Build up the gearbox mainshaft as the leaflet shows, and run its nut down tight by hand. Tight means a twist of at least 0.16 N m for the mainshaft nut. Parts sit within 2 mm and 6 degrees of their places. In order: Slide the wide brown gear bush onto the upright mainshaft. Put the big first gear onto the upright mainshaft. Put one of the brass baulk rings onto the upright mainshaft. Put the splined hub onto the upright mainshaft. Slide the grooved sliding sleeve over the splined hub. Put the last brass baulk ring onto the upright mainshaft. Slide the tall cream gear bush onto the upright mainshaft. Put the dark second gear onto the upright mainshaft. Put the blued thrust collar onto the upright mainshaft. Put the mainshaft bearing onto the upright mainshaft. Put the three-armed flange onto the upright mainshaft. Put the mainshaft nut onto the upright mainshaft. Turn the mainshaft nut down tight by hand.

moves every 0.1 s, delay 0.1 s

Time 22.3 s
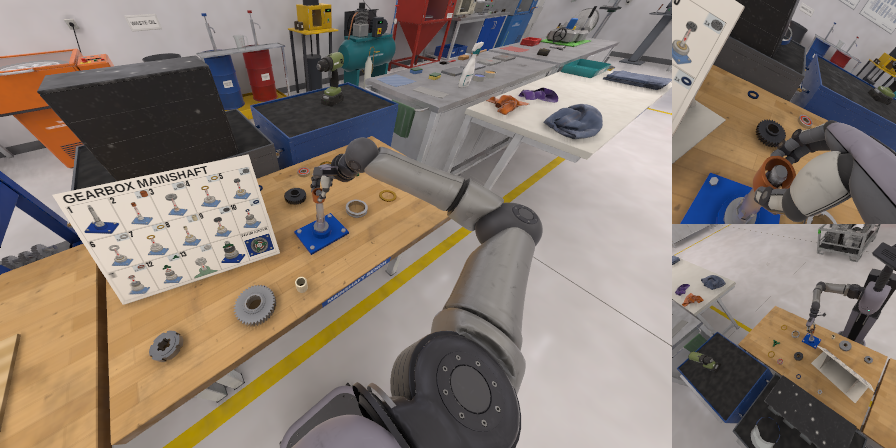C548 R490600370466593488465499594028t513518604i521558605m505560605r492536547e575568311 E465548

R499536499
R499530499
R500523499
R500518499
R500518499
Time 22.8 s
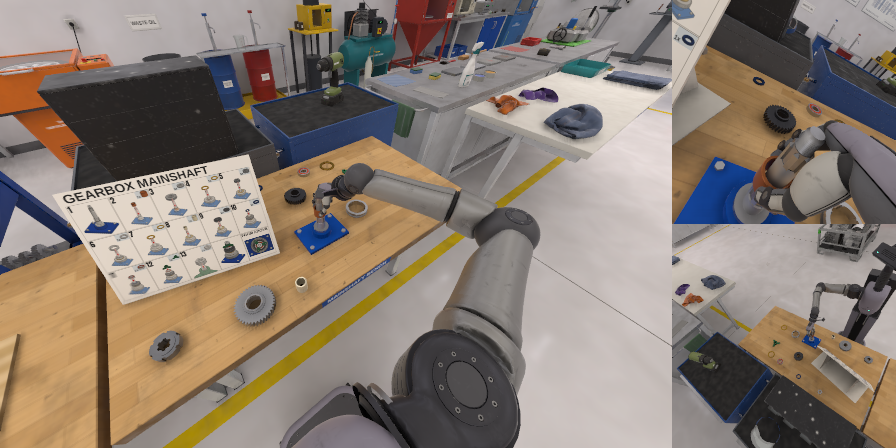C548 R490615370466593488465499594028t513518604i521558605m505560605r492536547e576571311 E465548

R499523499
R499528499
R499527499
R499520499
R499511499
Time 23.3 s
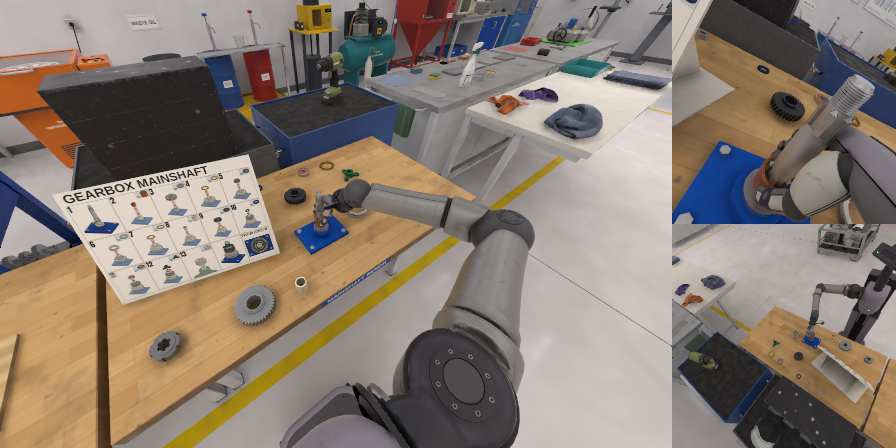C548 R490625370466593488465499594028t513518604i521558605m505560605r492536547e575572312 E465548

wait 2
Rt502519495i498491498m500490497
Rt501507499i499497499m500496499
Rt500499500i500501500m500501500
Rt500498500i500502500m500502500
Rt500497500i500503500m500503500
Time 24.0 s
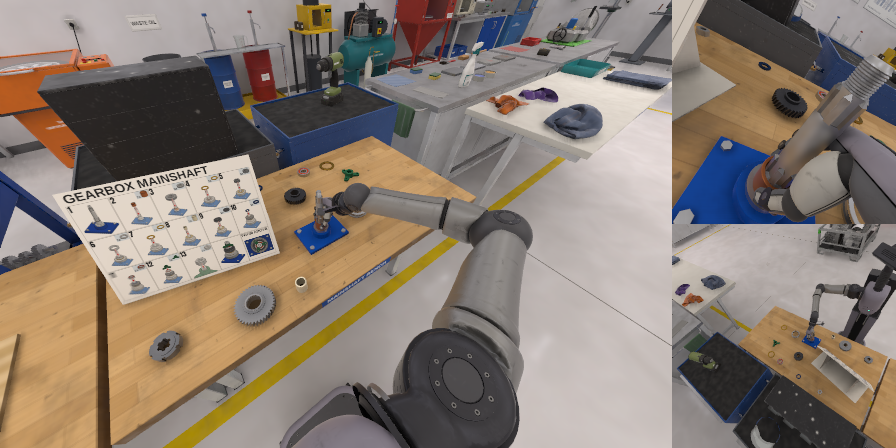C548 R490627370466593488465499594031t513516605i520559605m505561606r492536547e574573312 E465548

Rt500496500i500504500m500504500
Rt500493500i500509500m500508500r500499504
Rm500506500r500498505
Rt500497500r500498506
Rr500499504
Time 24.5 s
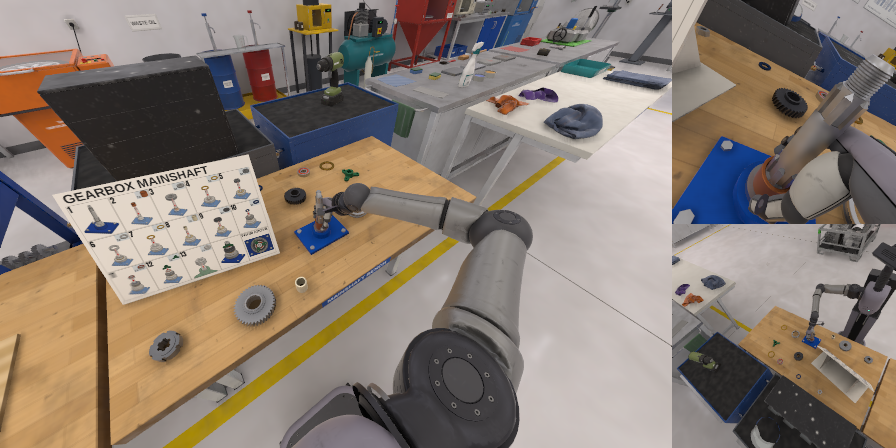C548 R490627370466593488465499594047t513509605i520568605m505569606r492534551e574573312 E465548

Rr500500503
Rr500500502
hold
Rr500500501
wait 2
R504490500
R508481502
R513473504
